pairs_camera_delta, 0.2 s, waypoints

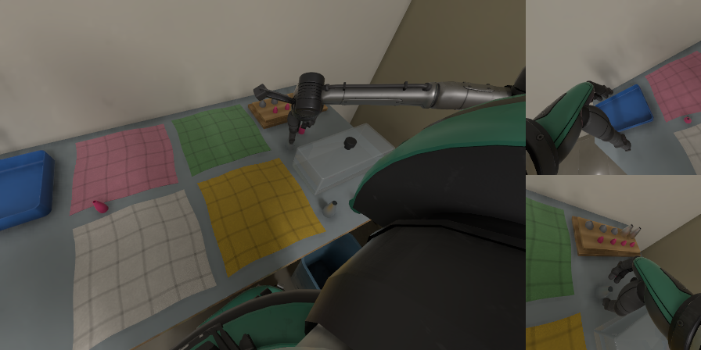R 89 -123 628, -6 59 80, 23 -77 59, 39, tips 14 20 124, 24 74 125, 7 74 126, -10 40 66, -21 39 59. L -499 -49 253, -6 59 80, 58 68 -46, 96, tips 15 12 123, 21 -106 124, 4 -106 125, -13 -107 122, -28 -104 102. Base. Head -36 49. Camera 483, 6 -59 -80

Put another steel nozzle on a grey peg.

R: position x=-1 y=+17 z=+23 rotation rx=+0.0 ry=+0.0 rz=-0.2 grip=-1 thumb thumb_x=+0 thumb_y=+0 thumb_z=+0 index index_x=+0 index_y=+1 index_z=+0 ring ring_x=+0 ring_y=+0 ring_z=+0 little little_x=+0 little_y=+0 little_z=+0 | L: position x=+0 y=+0 z=+0 rotation rx=+0.2 ry=-0.1 rz=+0.1 | base forward=-1 left=+1 turn_left=+0.0
